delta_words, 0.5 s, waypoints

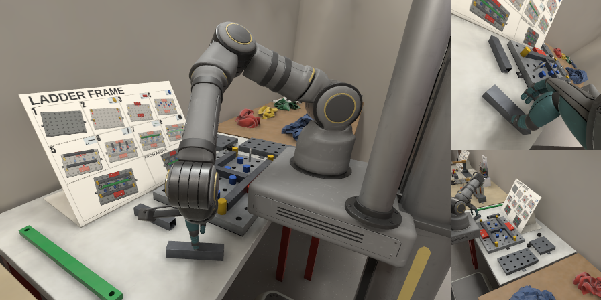R -48 361 406, 1 100 0, 5 0 100, 34, tips 13 16 104, 20 63 105, 6 63 105. Base. Camera 388, 1 37 93, 100 -3 0

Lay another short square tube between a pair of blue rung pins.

R left 1 down 32 away 1 tipleft 1 open 1t500500500i500501500m500500500 B500500500
